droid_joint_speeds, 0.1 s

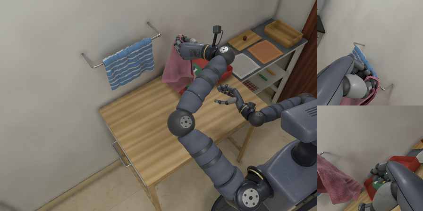R joints 49 37 -74 131 152 82 -26, 532 -48 1044, 74 65 -16, 67 -72 17, 61, tips 15 9 124, 21 85 125, 4 85 125, -13 85 122, -28 88 109. L joints 125 17 -95 85 44 -94 163, 673 78 1368, 93 -24 -26, -25 -97 0, 0, tips 19 -48 121, 21 -59 126, 4 -52 123, -13 -50 122, -27 -52 109. Torso joints 666. Base. Camera -53 549 2099, 53 -24 -81, -50 -86 -8

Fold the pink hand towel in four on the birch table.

[-0.02, -0.54, 0.06, -0.16, -0.13, 0.74, -0.17, 0.33, 0.003, -0.016, 0.000, 0.000, 0.010, 0.000, 0.000, 0.009, 0.000, 0.000, 0.010, 0.000, 0.000, 0.000, 0.000, -0.05, -0.24, -0.04, -0.33, -0.06, -0.08, 0.04, 1.00, 0.000, 0.000, 0.000, 0.000, 0.000, 0.000, 0.000, 0.000, 0.000, 0.000, 0.000, 0.000, 0.000, 0.000, 0.000, 0.000, 0.000, 0.000, 0.00]
